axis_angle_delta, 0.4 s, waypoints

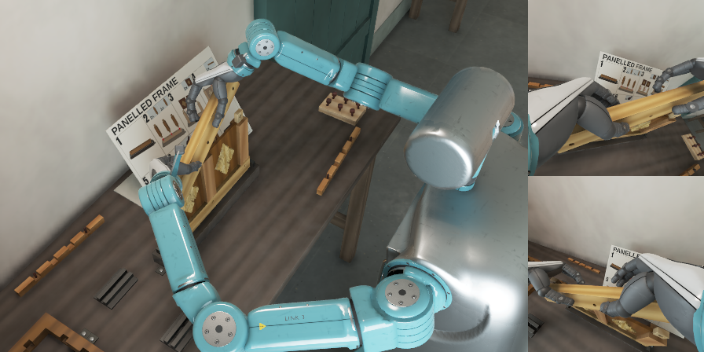R 657 10 319, -17 58 -80, 99 6 -16, 44, tips 15 17 125, 21 76 126, 5 77 125. L 639 104 265, -12 -87 -48, -95 -4 31, 24, tips 15 -25 124, 21 -64 125, 4 -64 125. Base. Camera 25 758 1239, 35 -55 -76, -85 -53 0

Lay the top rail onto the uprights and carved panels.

right position: 0.4 -1.4 0.5; rotation: -0.74 0.61 0.29 6.0; gripper: 4.4; thumb: 0.0 0.0 -0.1; index: 0.0 0.0 0.0; middle: 0.0 0.0 0.0
left position: 0.0 0.0 0.0; gripper: 0.9; thumb: 0.1 -1.2 -0.3; index: 0.0 0.7 -0.2; middle: 0.0 0.5 -0.2
